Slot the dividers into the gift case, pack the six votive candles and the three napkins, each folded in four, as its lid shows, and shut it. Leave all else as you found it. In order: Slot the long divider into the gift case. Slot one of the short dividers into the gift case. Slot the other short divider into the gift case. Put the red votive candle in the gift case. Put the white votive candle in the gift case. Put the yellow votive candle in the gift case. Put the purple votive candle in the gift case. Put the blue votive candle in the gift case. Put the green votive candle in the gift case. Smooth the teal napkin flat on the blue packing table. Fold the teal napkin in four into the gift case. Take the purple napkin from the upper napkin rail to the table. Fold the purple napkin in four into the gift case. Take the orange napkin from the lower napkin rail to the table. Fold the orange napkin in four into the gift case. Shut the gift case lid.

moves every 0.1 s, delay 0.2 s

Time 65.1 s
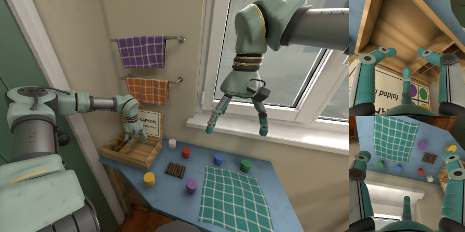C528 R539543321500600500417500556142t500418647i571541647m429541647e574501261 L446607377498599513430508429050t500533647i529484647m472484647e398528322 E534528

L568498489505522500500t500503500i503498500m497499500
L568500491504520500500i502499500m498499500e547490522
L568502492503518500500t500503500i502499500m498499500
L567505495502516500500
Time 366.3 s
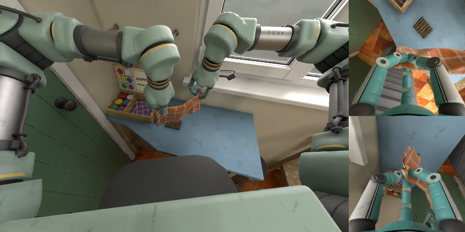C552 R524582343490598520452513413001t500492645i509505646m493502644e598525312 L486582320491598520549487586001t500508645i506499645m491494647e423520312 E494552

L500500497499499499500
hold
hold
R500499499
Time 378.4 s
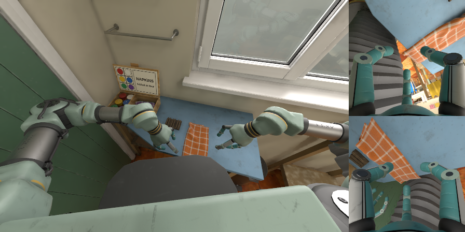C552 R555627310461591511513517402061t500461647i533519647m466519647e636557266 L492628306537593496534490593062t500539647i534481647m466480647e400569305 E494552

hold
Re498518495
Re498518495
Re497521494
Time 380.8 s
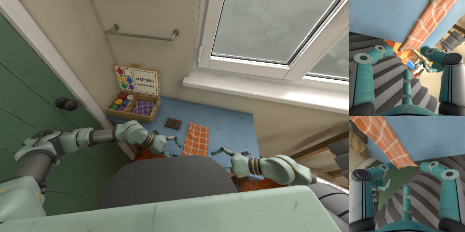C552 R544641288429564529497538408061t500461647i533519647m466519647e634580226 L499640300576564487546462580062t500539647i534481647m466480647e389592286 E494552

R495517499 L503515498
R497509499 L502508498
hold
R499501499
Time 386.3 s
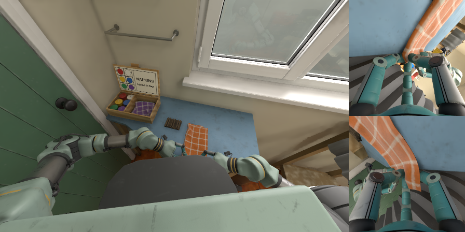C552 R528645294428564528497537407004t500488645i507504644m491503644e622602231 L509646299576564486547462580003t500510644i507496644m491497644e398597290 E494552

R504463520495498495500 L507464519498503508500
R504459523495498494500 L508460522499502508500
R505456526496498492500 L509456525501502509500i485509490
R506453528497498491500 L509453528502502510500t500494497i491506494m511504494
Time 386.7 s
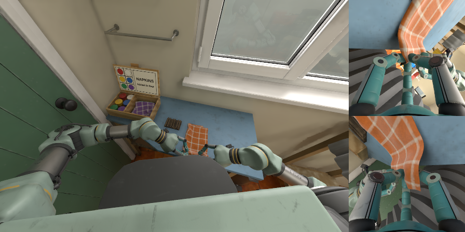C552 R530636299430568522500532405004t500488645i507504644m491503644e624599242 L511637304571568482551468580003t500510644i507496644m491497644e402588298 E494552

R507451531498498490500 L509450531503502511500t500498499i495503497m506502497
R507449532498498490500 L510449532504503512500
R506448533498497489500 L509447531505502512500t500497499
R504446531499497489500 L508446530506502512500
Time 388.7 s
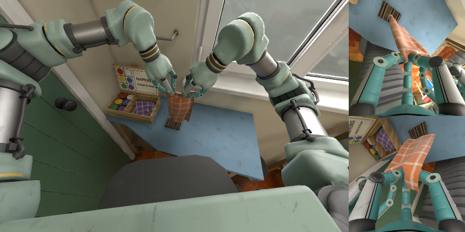C552 R507572337456588518523530407003t500489644i507504644m490502644e590560318 L491572341536593501563475573004t500511645i508495645m491497645e407525308 E494552

R444493522 L444493522
R443495522503501500500 L444495522502500500500
R443497521 L443497522502500500500
R443498521502501500500m516495491 L443498521502501500500
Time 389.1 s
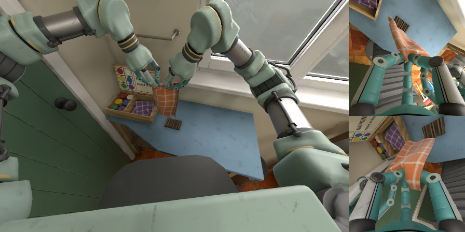C552 R488568346457588520523532408001t500491644i507505644m492501643e570554326 L472569349535594505563473573003t500511645i508495645m491497645e396523302 E494552

R443499521502502500500t500510494 L443498521502501500500
R444499521e448488503 L443499521502501500500
R444499521502502500500e446486501 L444499521
R446499521 L446499521502500500500
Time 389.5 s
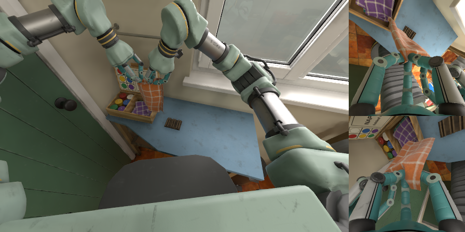C552 R470568353458588522522534408001t500491644i507505644m492501643e553550328 L454568356535593506563471572003t500511645i508495645m491497645e389524297 E494552

R451499519503501500500 L451499519
R458499516 L458498516
R469498512502501501500 L468498512
R479499508 L478498507501500501500
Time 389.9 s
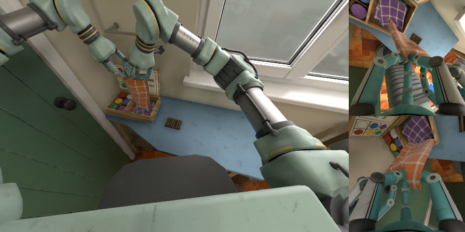C552 R454567359459588524521535409001t500491644i507505644m492501643e538545328 L438567363536593507563470571003t500511645i508495645m491497645e387524295 E494552

hold
L496498501
R500498500
hold
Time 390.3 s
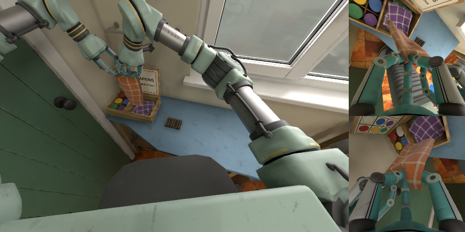C552 R447567362458587525520536409001t500491644i507505644m492501643e532544327 L431567366536593508563470571003t500511645i508495645m491497645e387523295 E494552

hold
hold
hold
hold
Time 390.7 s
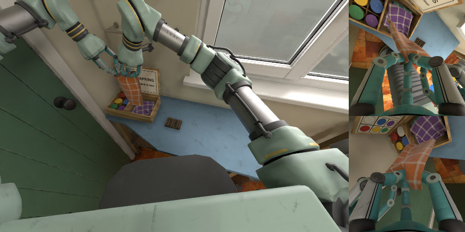C552 R446567362458587525520536409001t500491644i507505644m492501643e532544327 L430567366535593508563470571003t500511645i508495645m491497645e387523295 E494552

R502498498 L503498499
hold
R503498499
Li493504497
R502498499
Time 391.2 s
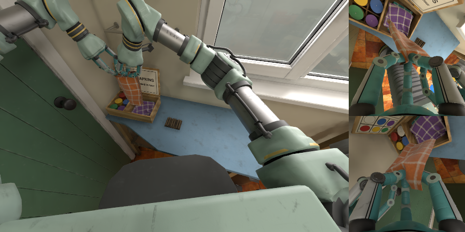C552 R446567362458587525520536409001t500491644i507505644m492501643e532544327 L431567366535593508563470571003t500511645i508495645m491497645e387523295 E494552

hold
Lt500496498
hold
hold
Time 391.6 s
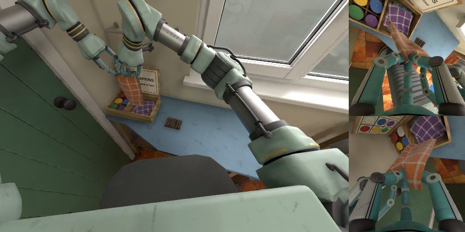C552 R447567362458587525520536409001t500491644i507505644m492501643e532544327 L431567366535593508563470571003t500511645i508496645m491497645e387523295 E494552

R502501497 L502501497
R502504496501499500500 L503504495500499500500
R503509495501498500500 L503509493501498500500
R504514493501496500500 L504514490501497500500
R505520491500495500500 L504519488501496500500
R506524490500495500500 L505524486500495500500
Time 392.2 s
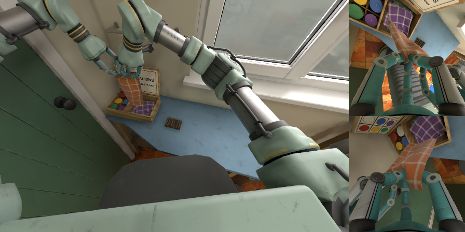C552 R447568362458587526521537409001t500491644i507505644m492501643e533545327 L431568366535593509563470572003t500511645i508496645m491497645e386524295 E494552

R506527490500495500500 L504527487500495500500
R505528491500495500500 L504529488500495500500
R504529493 L503530491
R503530495 L503530493500497500500
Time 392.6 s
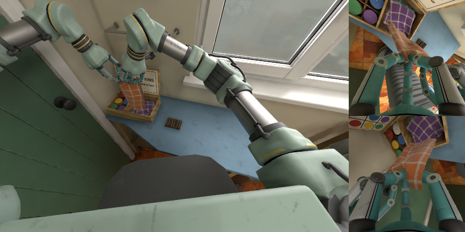C552 R448575359457587524525537411001t500491644i507505644m492501643e536551327 L432575362535593511559469574003t500511645i508496645m491497645e382529292 E494552

R503530498 L503530498500499500500
R503530502501500499500e503514499 L503529502501500500500
R504528507501501499500 L504528508
R504526511502502499500 L505526512502501500500
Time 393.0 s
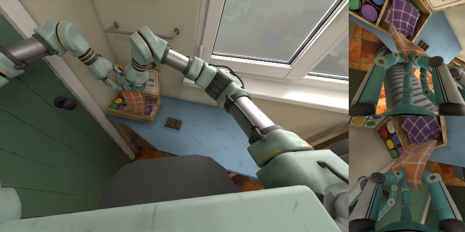C552 R449586358456587522528537411001t500491644i507505644m492501643e538559327 L433586361534593512557469576003t500511645i508496645m491497645e379536291 E494552

R505524515503503500500 L505524516503501500500
R506523518504503500500 L506523519504502500500
R507523519504503499500 L506522520504502500500
R507522520504503499500e499509498 L507522521505502500500
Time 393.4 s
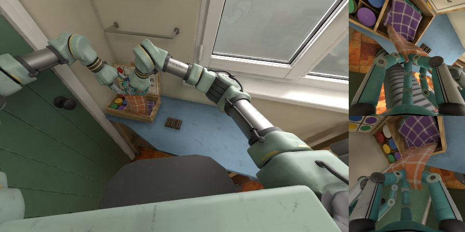C552 R449594362457587525527538412001t500491644i507505644m492501643e539562326 L434595365535593513557468575003t500511645i508496645m491498645e381540294 E494552

R507522521504503499500e499505499 L506522521505501499500
R506521520504503499500e499506498 L506522522505501499500
R506522520504503499500e497507498 L506522522505501499500
R506522520504503499500 L507522522505501500500
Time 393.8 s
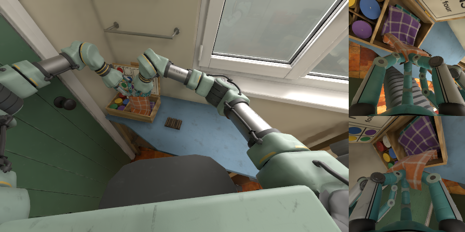C552 R451602369459586530524542412001t500491644i507505644m492501643e540565326 L435602372536592517559464572003t500511645i508496645m491498645e385545297 E494552

R506522520504503499500 L506522521505501500500
R506522520505504499500e495505498 L506522521505501500500
R506521520505504499500 L506522521505501499500
R506521520 L506521521505501499500
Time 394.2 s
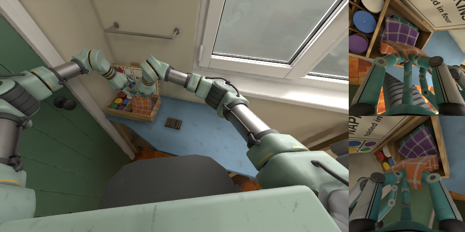C552 R452609375461586534522545413001t500491644i507505644m492501643e539567325 L437609379536591521559460570003t500511645i508496645m491498645e390550301 E494552

R506519519504503500500 L506519519504501500500
R506517516503502500500 L506516516504501500500
R505512512503502500500 L505512512
R504508507 L503508508
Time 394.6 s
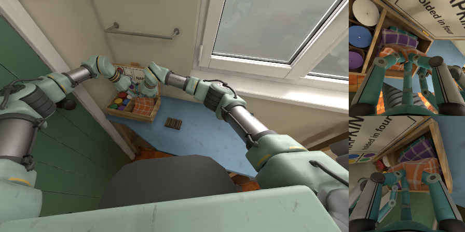C552 R454616382463584539520548415001t500491644i507505644m492501643e538570324 L438617386538589524560457567003t500511645i508496645m491498645e396555304 E494552

R502504503 L502505504
R502501501501501499500 L501501501501500500500
hold
hold
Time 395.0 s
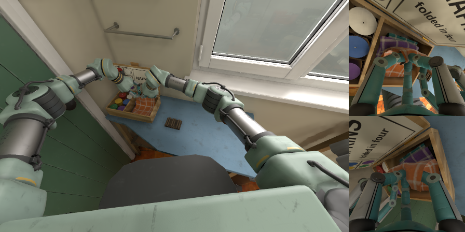C552 R455619385464584541519550415001t500491644i507505644m492501643e537571324 L439620389538589526560455566003t500511645i508496645m491498645e399557305 E494552

hold
hold
R501496497 L501496497
R500493495500499501500 L500493495
R500487492499499501500 L499487492499499500500
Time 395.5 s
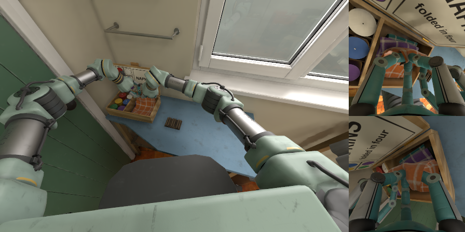C552 R455620385465584542518550415001t500491644i507505644m492501643e536571324 L439620389538589526560455566003t500511645i508496645m491498645e398557305 E494552

R499482489498498501500 L499482488498499501500
R498476486497498501500 L498476485497499501500
R498472483497497501500 L498473481496499501500
R497469481497497501500 L497469480496499501500
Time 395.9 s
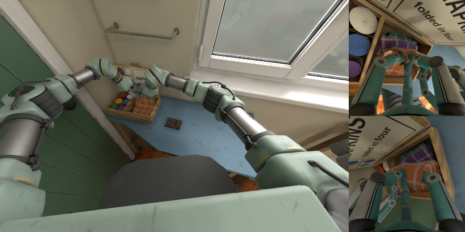C552 R454617383464584541519550415001t500491644i507505644m492501643e537569324 L439617387538589526560455566003t500511645i508496645m491498645e396556304 E494552

R497468481497497501500 L497468479496499501500
R497468480496497501500 L496468478496499501500
R497469479496497501500 L496469477496499500500
R496470478496497501500 L496470476495498500500
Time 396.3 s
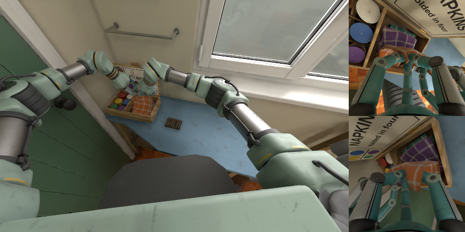C552 R453607378462585537521547414001t500491644i507505644m492501643e540563326 L437608381536590522559459569003t500511645i508496645m491498645e390548301 E494552

R496471477496496501500 L496471475495498500500
R496472475495496501500 L495472474495498501500
R496473474495496501500 L495473473495499501500
R495474474495496501500 L495474473495499501500
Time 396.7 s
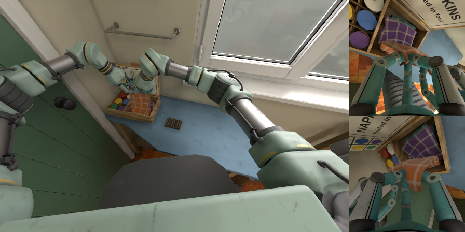C552 R452600372460586532523544413001t500491644i507505644m492501643e540559327 L436600375536591519558462572003t500511645i508496645m491498645e387544298 E494552

R495475474496497501500 L495475472495499501500
R496477477496497501500 L495477475496499501500
R497480479497497501500 L496480478496499501500
R498484484497498501500 L497484483
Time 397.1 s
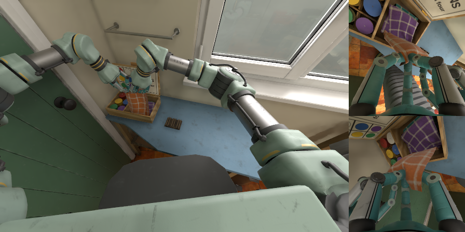C552 R450592365458587527526540412001t500491644i507505644m492501643e541555327 L434592367535592515558466574003t500511645i508496645m491498645e382539294 E494552

R499488488498498500500 L499488487498499500500
R500492492
hold
L501497497499500500500
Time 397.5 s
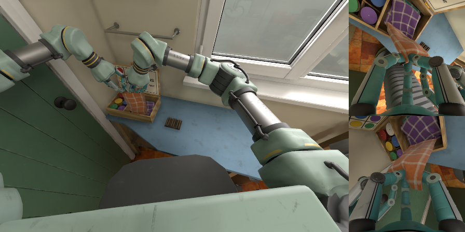C552 R449587359457587523528537412001t500491644i507505644m492501643e541552328 L432587362534593513557469576003t500511645i508496645m491498645e379535291 E494552

L501498498
hold
R501499499
hold
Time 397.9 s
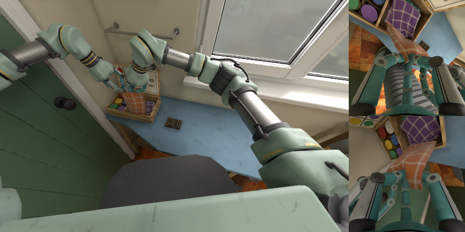C552 R448586358457587522529537412001t500491644i507505644m492501643e540551328 L432586361534593512557469577003t500511645i508496645m491498645e379535291 E494552

hold
hold
hold
hold
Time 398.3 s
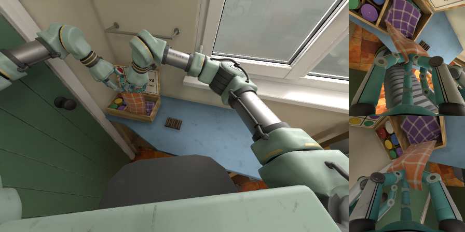C552 R448586358457587522529537412001t500491644i507505644m492501643e540551328 L432586361534593512557470577003t500511645i508496645m491498645e379535291 E494552

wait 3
R501501498 L501501498
R501504497500501501500 L501505497
R501510495 L500510495500501500500
R501514494 L500514495
R501515496500502500500 L501514497501502500500
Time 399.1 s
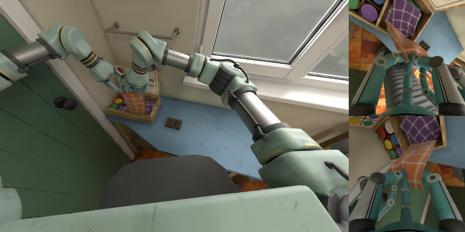C552 R448587358456587522528537411001t500491644i507505644m492501643e540552328 L432588360534593512557470576003t500510645i508496645m491498645e379536291 E494552

R502513500501502500500 L502513502
R503510507 L503510508501502500500
R504508512502502500500 L504508513501501500500
R506506516502502499500 L506506516502501500500
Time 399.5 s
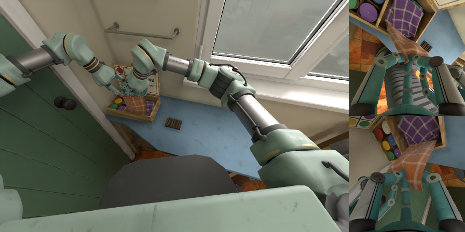C552 R448591357457587523527537411001t500491644i507505644m492501643e541555328 L432592360535593512558469575003t500510645i508496645m491498645e378538291 E494552

R506505517502502499500 L506505518503501500500
R506504517502502499500 L506504518503501500500
R506504517503502500500 L506504518503501500500
R506504517503502500500 L506504518503501500500
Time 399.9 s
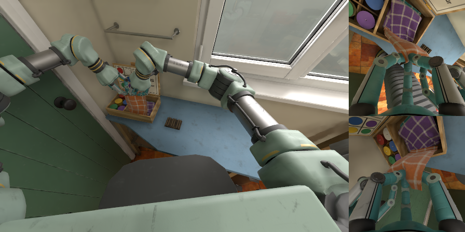C552 R449594362458587525525538411001t500491644i507505644m492501643e541556327 L434594365535593513559468574003t500511645i508496645m491498645e381539294 E494552

R506504517503502500500 L506504518503500500500
R505503515 L505503515503500500500
R504502512502501499500 L504502512
hold
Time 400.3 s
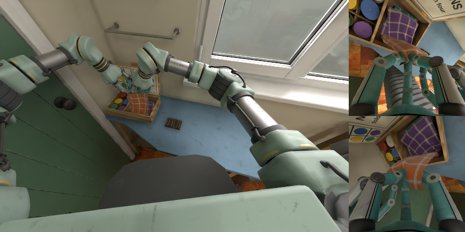C552 R451596368459586529524541412001t500491644i507505644m492501643e541557327 L435596371535592515559465573003t500511645i508496645m491498645e385541297 E494552

L502499503501500500500
hold
R502498499
hold
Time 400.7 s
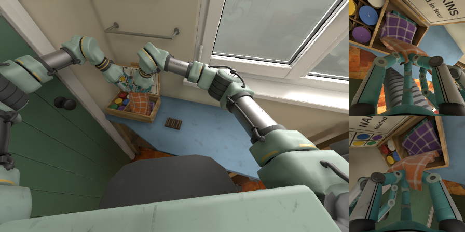C552 R451596371460586530524541412001t500491644i507505644m492501643e540557327 L436597374536592516559464572003t500510645i508496645m491498645e387542299 E494552

hold
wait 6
R502501501501501500500 L501501501
R502505504 L502504504501500500500
R504511509502502500500 L504510509502501500500
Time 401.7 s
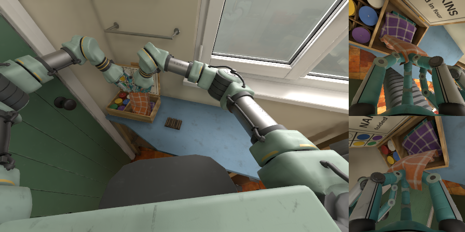C552 R451596371460586530523542412001t500491644i507505644m492501643e540557327 L436597374536592517559464572003t500511645i508496645m491498645e387542299 E494552

R505516513502502500500 L505515514503501500500
R506520516503503499500 L506520517504501500500
R506523518504503499500 L506523519504501499500
R505524518504503499500 L506525519505501499500
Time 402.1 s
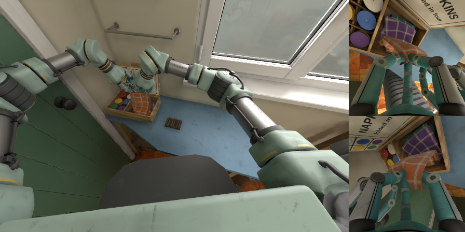C552 R452601375460586533522543413001t500491644i507505644m492501643e540559327 L437601378536592518560462571003t500511645i508496645m491498645e390545301 E494552

R505525518505502499500 L505526518505501499500
R505527517505502499500 L505527517505500500500
R505527516505502499500 L504528516505500500500
R505527515504502499500 L504527516505500500500
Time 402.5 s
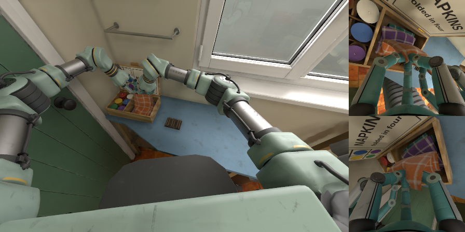C552 R454609381463585538520547414001t500491644i507505644m492501643e538564326 L438609385537590522560458568003t500510645i508496645m491498645e395550304 E494552

R504525514504502499500 L504525515505500499500
R504520511503502499500 L504520512504500499500
R503515508503502499500 L503515508
L502508504502500500500
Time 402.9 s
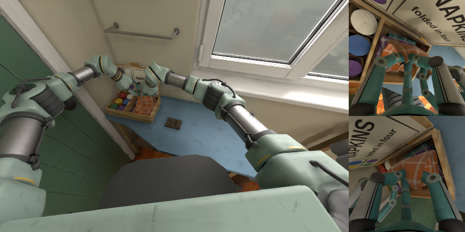C552 R454618386464584542519550415001t500491644i507505644m492501643e536569324 L439618390538589526560455566003t500510645i508496645m491498645e399556306 E494552

R502503501
hold
L501499498
hold
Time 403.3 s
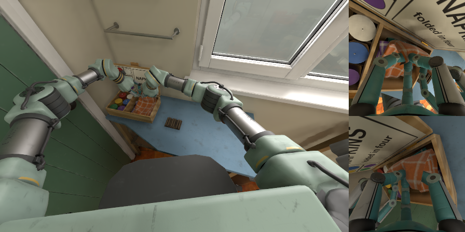C552 R455620387465583544518551416001t500491644i507505644m492501643e535570324 L439620391538588528560454565003t500510645i508496645m491498645e400558306 E494552

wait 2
R501499497499500500500 L500499496499500501500
R500500495498499500500 L499499494
R498501491497499499500 L498500491497500502500
R496503488495499498500 L497502488496501502500
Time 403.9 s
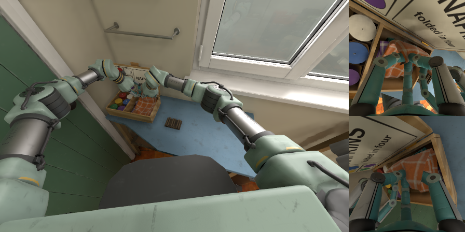C552 R455620387465583543518551416001t500491644i507505644m492501643e535570324 L439621391538589527560454566003t500510645i508496645m491498645e400558306 E494552

R495504484493499497500 L495504484494501503500
R494506482492500496500 L494505481493501503500
R493507481491499496500 L493506480492501504500
R493508480491499496500 L493506480492501504500
